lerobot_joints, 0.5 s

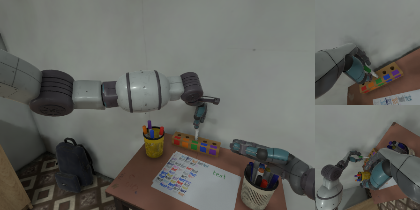R joints 19 27 1 83 94 -72 41, 640 -245 248, -11 99 1, 81 10 -58, 40, tips 21 28 153, 33 88 155, 9 88 154. L joints 54 7 -53 64 3 -70 61, 838 -19 149, 4 3 -100, -97 -25 -5, 30, tips 21 -33 153, 34 -84 154, 9 -83 154. Torso joints 561. Base. Camera 182 -328 595, 68 58 -45, 64 -77 -2
{"right_j1.pos": 18.5, "right_j2.pos": 27.4, "right_j3.pos": 0.5, "right_j4.pos": 82.9, "right_j5.pos": 94.3, "right_j6.pos": -71.5, "right_j7.pos": 40.9, "right_grip.pos": 34, "right_thumb_x.pos": 21.0, "right_thumb_y.pos": 27.8, "right_thumb_z.pos": 153.2, "right_index_x.pos": 33.1, "right_index_y.pos": 88.3, "right_index_z.pos": 154.8, "right_middle_x.pos": 8.6, "right_middle_y.pos": 88.0, "right_middle_z.pos": 154.4, "left_j1.pos": 53.5, "left_j2.pos": 6.7, "left_j3.pos": -52.8, "left_j4.pos": 63.7, "left_j5.pos": 2.8, "left_j6.pos": -69.9, "left_j7.pos": 61.2, "left_grip.pos": 26, "left_thumb_x.pos": 21.2, "left_thumb_y.pos": -32.7, "left_thumb_z.pos": 153.1, "left_index_x.pos": 33.8, "left_index_y.pos": -83.6, "left_index_z.pos": 154.0, "left_middle_x.pos": 8.9, "left_middle_y.pos": -83.5, "left_middle_z.pos": 154.5, "t1.pos": 560.6, "forward.pos": 0.0, "left.pos": 0.0, "turn_left.pos": 0.0}

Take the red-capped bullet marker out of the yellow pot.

{"right_j1.pos": 18.5, "right_j2.pos": 27.4, "right_j3.pos": 0.5, "right_j4.pos": 82.9, "right_j5.pos": 94.3, "right_j6.pos": -71.5, "right_j7.pos": 40.9, "right_grip.pos": 34, "right_thumb_x.pos": 20.9, "right_thumb_y.pos": 27.7, "right_thumb_z.pos": 153.2, "right_index_x.pos": 33.1, "right_index_y.pos": 88.4, "right_index_z.pos": 154.8, "right_middle_x.pos": 8.6, "right_middle_y.pos": 87.9, "right_middle_z.pos": 154.5, "left_j1.pos": 53.7, "left_j2.pos": 6.9, "left_j3.pos": -52.6, "left_j4.pos": 64.1, "left_j5.pos": 3.0, "left_j6.pos": -70.3, "left_j7.pos": 60.9, "left_grip.pos": 25, "left_thumb_x.pos": 21.0, "left_thumb_y.pos": -32.9, "left_thumb_z.pos": 153.1, "left_index_x.pos": 33.8, "left_index_y.pos": -83.6, "left_index_z.pos": 154.9, "left_middle_x.pos": 8.9, "left_middle_y.pos": -83.7, "left_middle_z.pos": 154.4, "t1.pos": 560.6, "forward.pos": 0.0, "left.pos": 0.1, "turn_left.pos": 0.0}
